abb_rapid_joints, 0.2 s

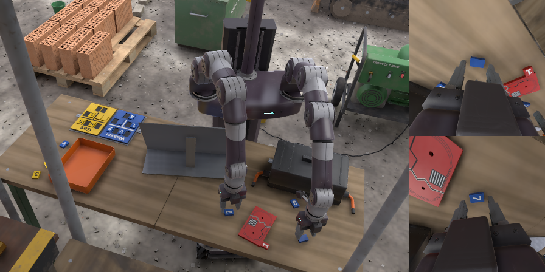R joints -13 49 27 83 0 21 3, 458 -99 47, -1 0 -100, 18 -98 0, 50. L joints -2 66 25 44 0 46 12, 579 171 43, -1 0 -100, 18 -98 0, 50. Torso joints 834. Base. Camera 1334 -296 1270, -72 7 -69, 5 100 5
T_ROB_R: MoveAbsJ [-12.8,49.2,27.5,83.3,0.0,20.5,2.6], vmax, fine, tool0;
T_ROB_R: g_MoveTo 49.7;
T_ROB_L: MoveAbsJ [-1.9,66.1,24.6,44.1,0.2,45.8,12.3], vmax, fine, tool0;
T_ROB_L: g_MoveTo 49.7;
Set_torso [833.7];
Set_base [0.0,0.0,0.0];

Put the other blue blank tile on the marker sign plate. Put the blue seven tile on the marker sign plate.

T_ROB_R: MoveAbsJ [-12.9,49.5,27.7,83.2,0.2,19.9,1.9], vmax, fine, tool0;
T_ROB_L: MoveAbsJ [-1.9,66.0,24.7,44.1,0.3,45.7,12.1], vmax, fine, tool0;
Set_base [-0.1,-0.2,0.0];
